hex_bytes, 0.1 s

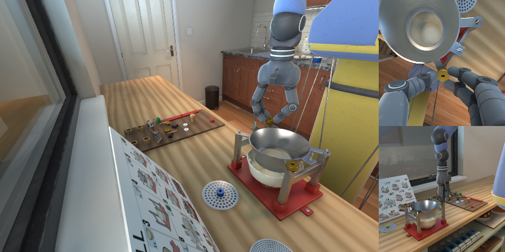R 251 279 530, 0 100 0, -81 0 59, 15, tips 0 -20 176, 15 20 178, -15 14 177. Base. Camera 455, -3 49 87, 100 6 0

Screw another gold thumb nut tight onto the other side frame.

8088028017F8801A5CFF5800800800800800800800800800800800800
